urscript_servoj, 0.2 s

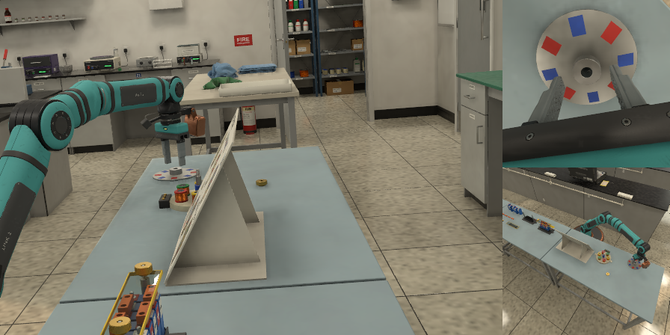R joints -58 37 57 0 86 18, 566 798 49, 0 0 -100, -64 77 0, 60. Base. Camera 592 -1239 488, 10 97 -23, 99 -12 -8
servoj([-1.0075, 0.6384, 0.9991, -0.0019, 1.5008, 0.3161])
rq_move(117)
set_base([0.000, 0.000, 0.0000])

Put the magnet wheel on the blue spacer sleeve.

servoj([-1.0076, 0.6394, 1.0060, -0.0019, 1.4930, 0.3161])
